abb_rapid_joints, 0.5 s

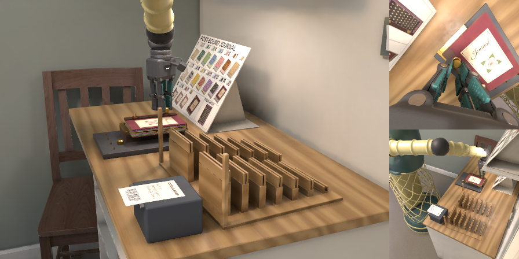R joints 103 -17 55 76 115 58 131, 644 362 97, -1 0 -100, -76 -65 1, 18. Torso joints 737. Base. Camera 505 -993 463, 17 93 -31, 98 -18 0
MoveAbsJ [102.7,-16.8,55.4,75.8,115.2,57.7,130.9], vmax, fine, tool0;
g_MoveTo 18.0;
Set_torso [737.0];
Set_base [0.0,0.0,0.0];

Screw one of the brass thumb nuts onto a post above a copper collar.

MoveAbsJ [104.6,-19.1,52.1,73.9,120.1,55.4,161.2], vmax, fine, tool0;
g_MoveTo 30.0;
Set_base [0.1,0.1,0.0];
